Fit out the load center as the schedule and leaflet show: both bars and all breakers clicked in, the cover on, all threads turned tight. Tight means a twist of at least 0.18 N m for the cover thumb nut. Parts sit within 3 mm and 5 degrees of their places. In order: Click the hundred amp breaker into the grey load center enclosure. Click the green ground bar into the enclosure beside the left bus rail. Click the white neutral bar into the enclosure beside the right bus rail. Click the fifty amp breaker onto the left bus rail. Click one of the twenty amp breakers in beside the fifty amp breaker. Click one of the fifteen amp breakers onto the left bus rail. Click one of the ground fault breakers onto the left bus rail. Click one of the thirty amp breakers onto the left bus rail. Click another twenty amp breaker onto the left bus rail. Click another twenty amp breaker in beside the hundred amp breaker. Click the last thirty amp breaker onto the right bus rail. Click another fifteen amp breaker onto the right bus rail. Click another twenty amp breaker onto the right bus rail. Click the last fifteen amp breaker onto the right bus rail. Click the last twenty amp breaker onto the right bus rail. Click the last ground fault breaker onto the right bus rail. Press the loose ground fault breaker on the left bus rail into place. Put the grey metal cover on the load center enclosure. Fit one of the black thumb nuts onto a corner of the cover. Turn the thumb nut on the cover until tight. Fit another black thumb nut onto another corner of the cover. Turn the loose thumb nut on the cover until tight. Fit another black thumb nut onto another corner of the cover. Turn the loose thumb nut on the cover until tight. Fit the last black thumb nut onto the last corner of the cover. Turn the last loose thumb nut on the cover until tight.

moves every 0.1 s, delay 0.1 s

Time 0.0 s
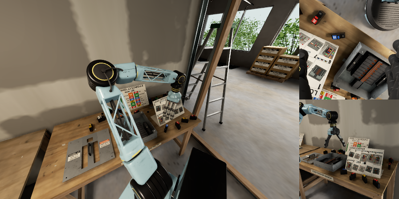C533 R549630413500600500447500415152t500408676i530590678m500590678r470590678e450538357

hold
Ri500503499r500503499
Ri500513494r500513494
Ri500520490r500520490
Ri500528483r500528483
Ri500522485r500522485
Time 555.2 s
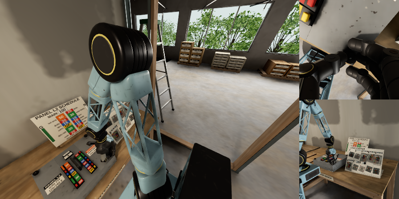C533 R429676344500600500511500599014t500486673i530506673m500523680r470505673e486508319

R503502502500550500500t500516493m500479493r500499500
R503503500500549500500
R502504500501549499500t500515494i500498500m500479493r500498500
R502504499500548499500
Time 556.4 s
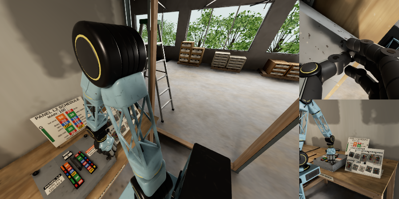C533 R429674345500600501600500499005t500492672i530504674m500520678r470503674e481507311

hold
Rt500507497i500501500m500485496r500501500
Rt500501499i500504501m500491498r500505501
Rt500488502i500513502m500501499r500514502
Rt500480503i500519503m500508500r500520503
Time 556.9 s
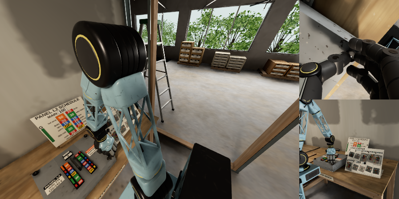C533 R429674345500600501600500499005t500491673i530508675m500519679r470507675e481507311

Rt500478504i500516502m500509500r500517502
Rt500479503m500510501
R501504497t500491501m500509502
Rt500498500m500508502
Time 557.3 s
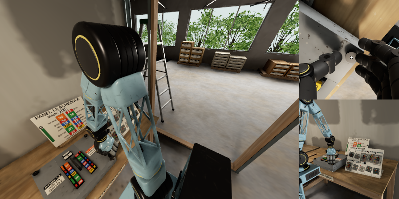C533 R429675345500600500600500498029t500472676i530526678m500524676r470526678e481508312

Rm500501501
Rt500502500m500498500
hold
hold
R500500500500499500500
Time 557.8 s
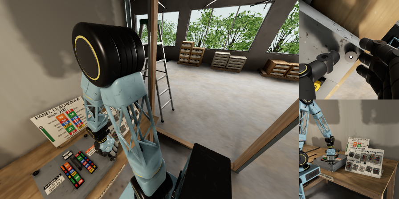C533 R429676344500600500600500498036t500470676i530527678m500529678r470527678e480508312

Rm500499500
hold
hold
R500498500t500497500i500504500m500503500r500504500
R500493500t500493500i500507500m500506500r500507500
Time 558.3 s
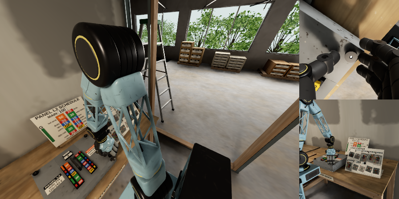C533 R429676344500600500600500499034t500470676i530527678m500528678r470527678e480508312

R500481500t500490500i500510500m500510500r500510500
R500469500t500489500i500511500m500511500r500511500
R500456500t500488500i500512500m500512500r500512500
R500450500t500490500
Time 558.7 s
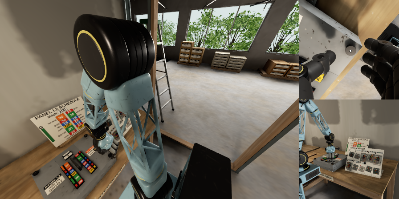C533 R429667344500600500600500499055t500460676i530538678m500538678r470538678e486506306

R500453500
R499463500t500497500
R499480500
Rm500501500
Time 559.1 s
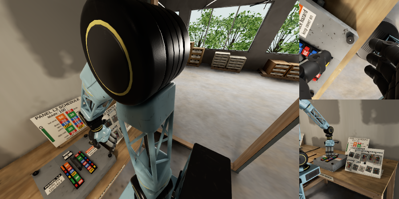C533 R429649344500600501600500499068t500453676i530545678m500545678r470545678e498504292

R500500500
hold
hold
hold
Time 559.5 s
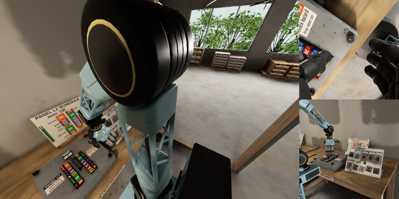C533 R429648344500600500600500499069t500453676i530545678m500545678r470545678e499504291

hold
hold
hold
hold
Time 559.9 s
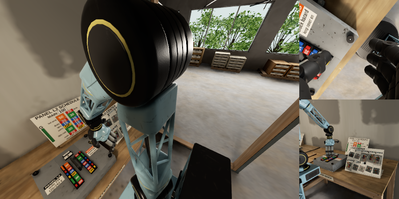C533 R429649344500600500600500499069t500453676i530545678m500545678r470545678e499504291

hold
hold
hold
hold
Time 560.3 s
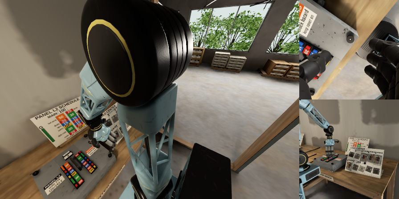C533 R429649344500600500600500499069t500453676i530545678m500545678r470545678e499504291

done
